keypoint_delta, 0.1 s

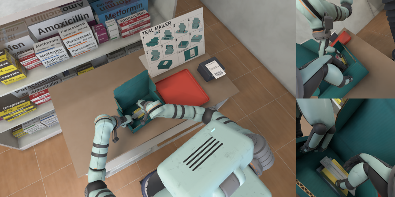R -34 952 376, 0 100 0, -60 0 80, 37, tips 12 15 105, 17 64 106, 3 63 106. L -107 943 286, 3 100 2, -79 3 -62, 4, tips 13 -29 104, 18 -46 105, 4 -47 105. Base. Camera 1719, 0 91 42, 100 0 0

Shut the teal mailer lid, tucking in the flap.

R509458496503499496498499503t500500500i500500500m500500500 L500501500503499503496499497t502483493i499509497m500507497 B500500500
